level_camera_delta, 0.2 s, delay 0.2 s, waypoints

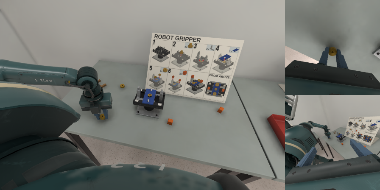R 390 122 -34, -72 19 66, 68 5 73, 110. L -177 453 325, 0 100 1, 99 0 12, 24. Base. Head 33 45. Camera 485, 0 70 71, 100 0 0

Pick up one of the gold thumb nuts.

R500500500 L567442513500483500493 B500500500
